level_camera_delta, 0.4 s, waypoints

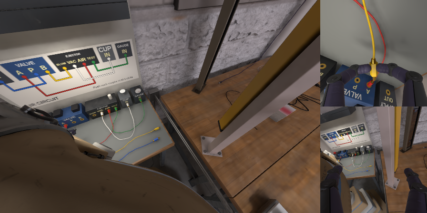R 331 127 12, -49 44 76, 87 27 41, 126, tips 0 -74 146, 0 74 147. L -521 596 246, -16 95 26, -54 14 -83, 8, tips 0 13 130, 0 -12 131. Base. Head 27 51. Camera 671, 0 78 63, 100 0 0

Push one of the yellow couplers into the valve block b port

R500500499t500500500i500500500 L512518550487532498492t500487491i500521486 B500500500 E499500
